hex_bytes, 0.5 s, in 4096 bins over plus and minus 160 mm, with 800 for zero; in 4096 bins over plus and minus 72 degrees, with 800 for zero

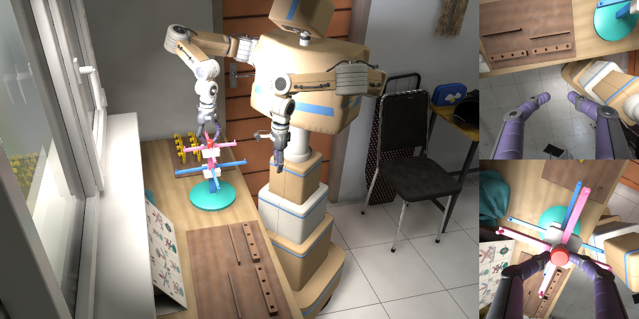R -129 881 1420, 0 100 0, 84 0 54, 24, tips 0 -20 146, 0 21 146. L 129 828 1166, -1 100 0, -11 0 99, 27, tips 0 22 146, 0 -22 147. Base. Camera 1177, 0 57 82, 100 1 0

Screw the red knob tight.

8007FE7FB7FD7FF906ECE8008008008007EF7FE8038037FF800800800C80800800800800800800800800800
